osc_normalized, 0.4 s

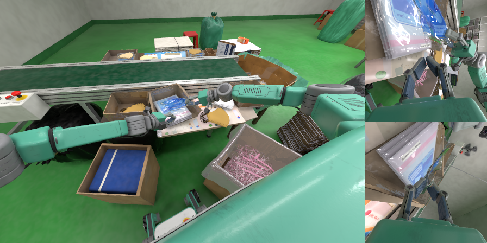R 594 -289 755, 53 72 -45, 16 44 88, 3. L 525 -171 746, 29 -82 -49, 16 -46 87, 3. Base. Head -25 50. Camera 114 -36 1234, 58 -27 -77, -42 -91 0

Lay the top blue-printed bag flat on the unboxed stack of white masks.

[0.000, 0.000, 0.000, 0.000, 0.000, 0.000, 1.00, 0.000, 0.064, 0.015, -0.018, -0.005, -0.055, 1.00, 0.000, 0.000, 0.000, 0.000, 0.000]
